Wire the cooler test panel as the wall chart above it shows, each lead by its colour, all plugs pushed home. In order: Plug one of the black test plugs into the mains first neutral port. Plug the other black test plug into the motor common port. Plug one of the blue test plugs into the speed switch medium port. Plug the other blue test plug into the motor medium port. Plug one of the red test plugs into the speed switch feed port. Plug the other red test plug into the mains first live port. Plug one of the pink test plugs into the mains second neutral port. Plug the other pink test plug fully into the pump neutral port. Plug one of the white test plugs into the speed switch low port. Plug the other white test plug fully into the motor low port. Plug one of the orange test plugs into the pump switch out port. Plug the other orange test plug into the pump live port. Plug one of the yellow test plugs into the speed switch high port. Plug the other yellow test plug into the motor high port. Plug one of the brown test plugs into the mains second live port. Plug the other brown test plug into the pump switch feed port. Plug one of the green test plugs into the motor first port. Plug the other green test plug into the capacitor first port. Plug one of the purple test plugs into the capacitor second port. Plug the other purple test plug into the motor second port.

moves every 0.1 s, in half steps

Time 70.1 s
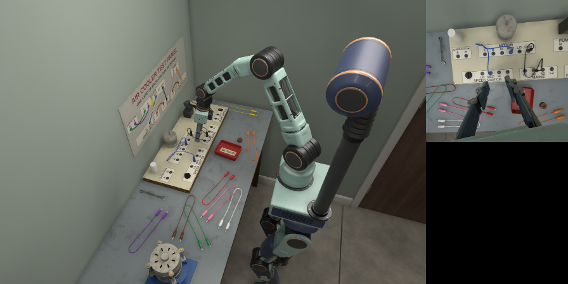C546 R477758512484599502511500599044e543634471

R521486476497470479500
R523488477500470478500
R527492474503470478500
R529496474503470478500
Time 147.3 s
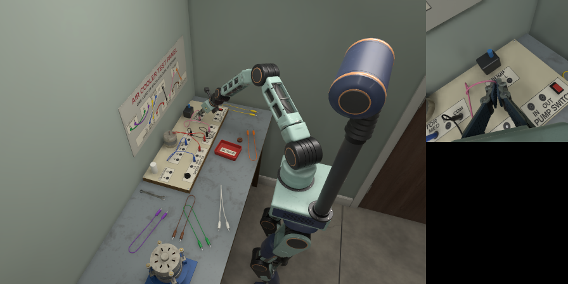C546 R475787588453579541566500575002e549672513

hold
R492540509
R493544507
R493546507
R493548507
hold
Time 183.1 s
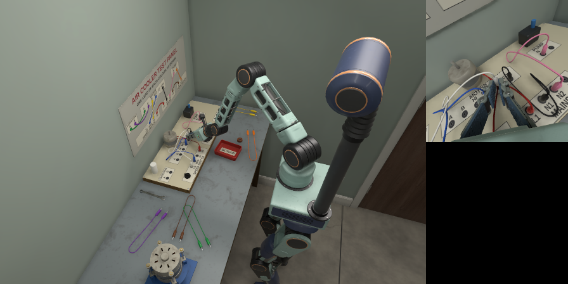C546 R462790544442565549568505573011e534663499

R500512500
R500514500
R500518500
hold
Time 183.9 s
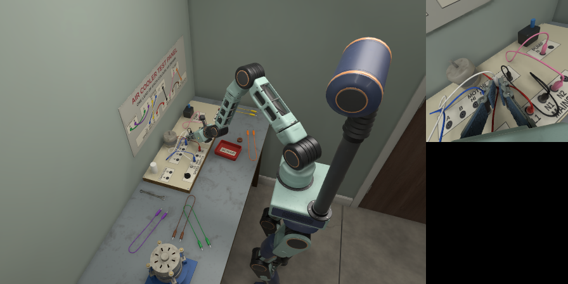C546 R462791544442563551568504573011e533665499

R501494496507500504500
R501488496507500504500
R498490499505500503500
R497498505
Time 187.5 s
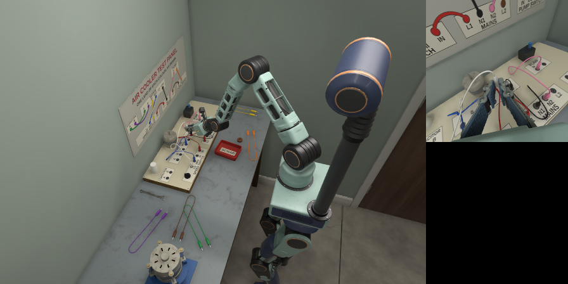C546 R462772543441559555568500573011e535652491

R498452506
R498466506
R499482504
hold
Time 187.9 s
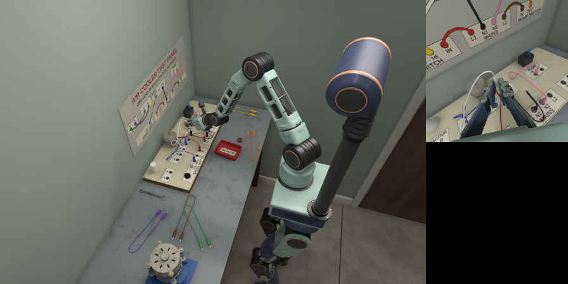C546 R462766544441559555568500573011e538646487

hold
hold
hold
R500520507502500504500
R498540513504500505500e492540538
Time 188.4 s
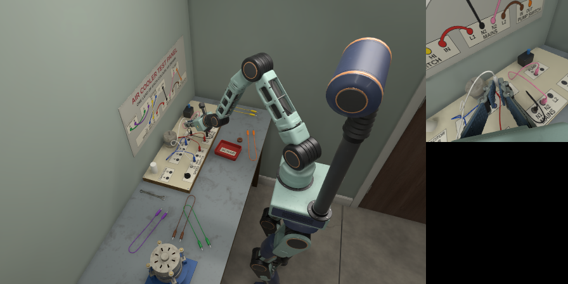C546 R462769544440558556568500573011e538648488

R497552515504500505500
R499552512504500505500
R501554506
R501552503
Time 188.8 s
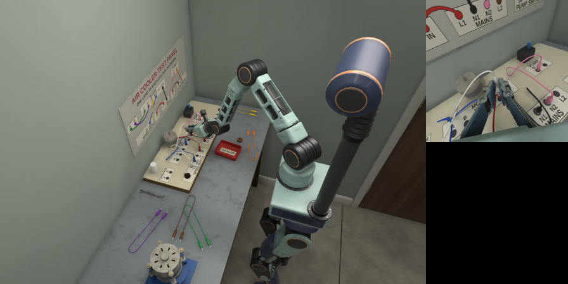C546 R461781547439555557568500573011e535659496

R499548497
R500542493
R501528488
R500514486
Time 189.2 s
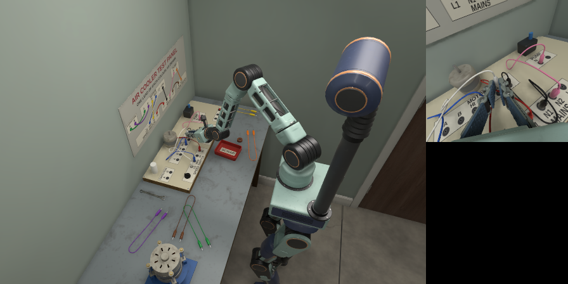C546 R461788545439555557568500573011e531666499

R502506489
R501502496
hold
hold
R501504498498500503500
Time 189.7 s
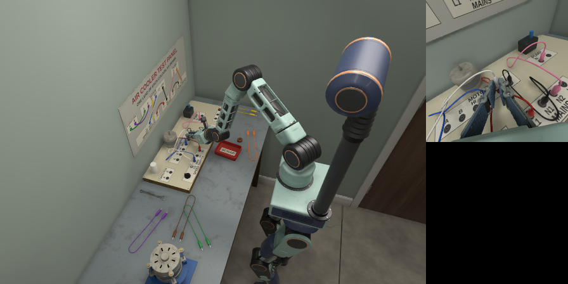C546 R461789544439555557568500573011e531667499

R504510498497500505500
R503512499
R500512500499500502500
R498510499
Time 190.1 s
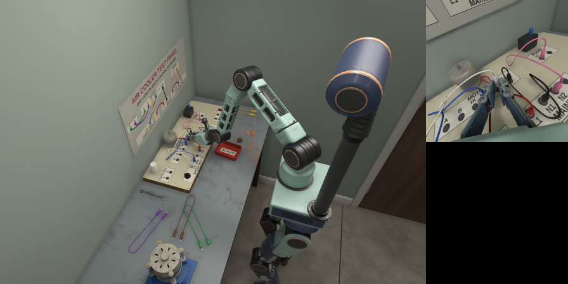C546 R462791544438554556568503573011e531669501

R500510500
R500512500
R500516500
hold
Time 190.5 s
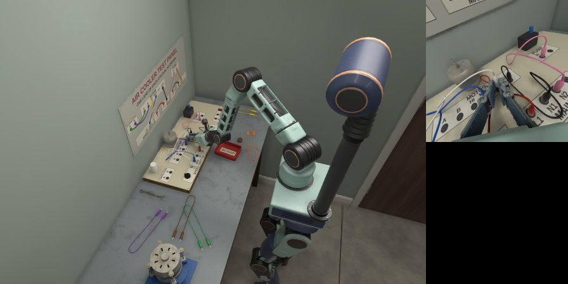C546 R462792544437554556568503573011e531671502

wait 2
R500510500
hold
R499512502
hold
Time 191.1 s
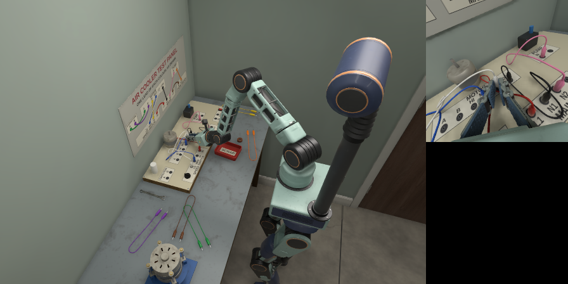C546 R462792544437553556568503573011e531671502

hold
R500512500
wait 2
R501510498
R503510495
R506510494
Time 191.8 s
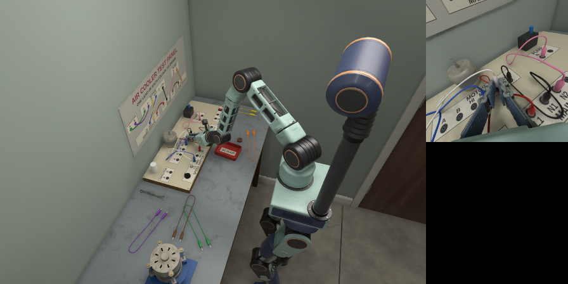C546 R462792544437553557568503573011e531671502

hold
R506512494
R506514494
hold
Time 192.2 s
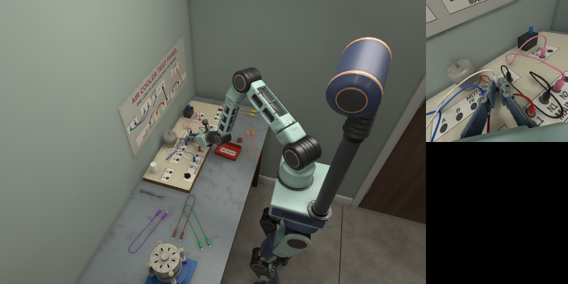C546 R462792544437552557568503573011e531672502

hold
R502508497502500501500
R501504498507500507500
R501506498509500511500
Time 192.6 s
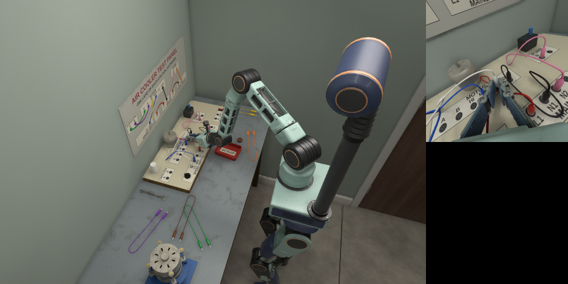C546 R462793543435549558568503573011e530674503

R500508500508500510500
R500510500504500505500
R500512500502500501500
R500512500
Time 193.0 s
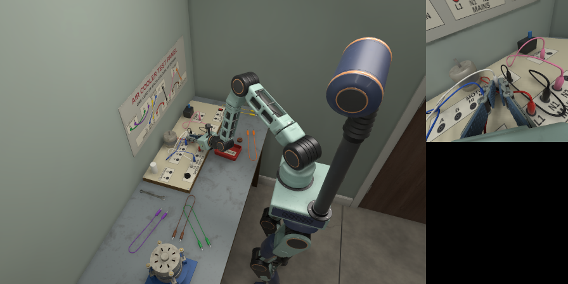C546 R462793543432542561568503573011e530678504

hold
hold
hold
R500504500
R500500500500500500510
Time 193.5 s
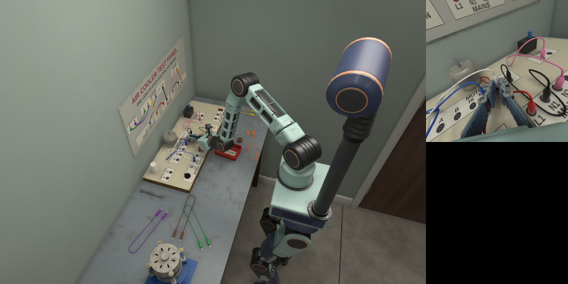C546 R462793543432542561568503573011e529679504

R500498500500500500507
hold
hold
hold
